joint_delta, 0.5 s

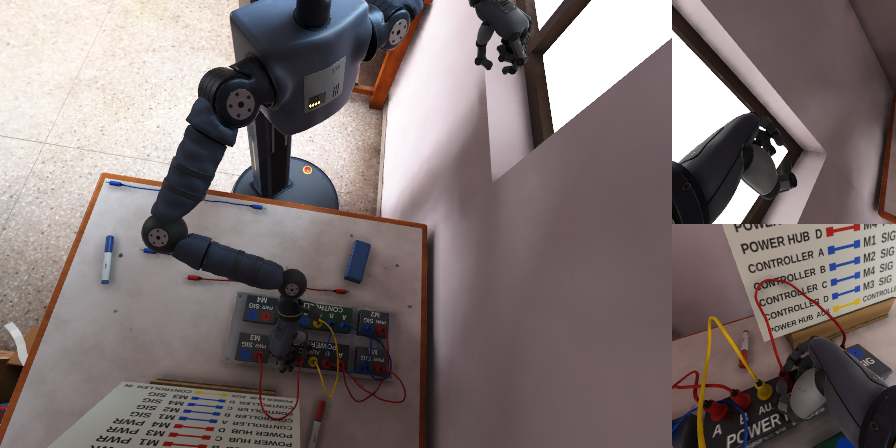R joints 30 55 -52 100 2 -73 148, 597 -405 53, 69 10 -72, 13 -99 0, 7, tips 18 31 106, 18 61 107, 6 46 63, -10 43 55, -22 42 51. L joints 13 124 44 136 93 -66 72, 387 212 537, 50 0 -87, -87 0 -50, 12, tips 17 -28 106, 17 -66 108, 6 -43 74, -10 -40 66, -21 -39 60. Torso joints 720. Base. Camera 552 -450 1044, -19 34 -92, 62 77 16

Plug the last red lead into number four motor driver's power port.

R507615532663585426493508t499495500i499507500m500499510r500497510l500499507 L500500500499501500499501t500500500i500500500m500500500r500500500l500500501 B500500500
